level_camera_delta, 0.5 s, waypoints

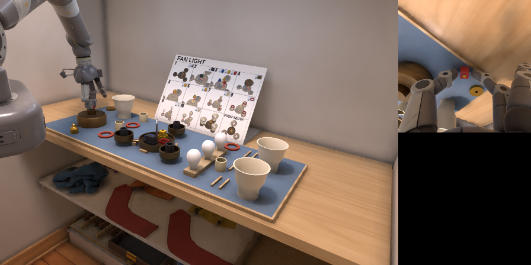R -442 397 1221, 9 100 1, -7 0 100, 30, tips 0 -27 175, 30 119 162, 0 26 178, -30 123 159. Base. Camera 440, 2 38 93, 100 -6 0

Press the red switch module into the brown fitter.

R500500500500500500485t500508500i500506495m500490499r500501499
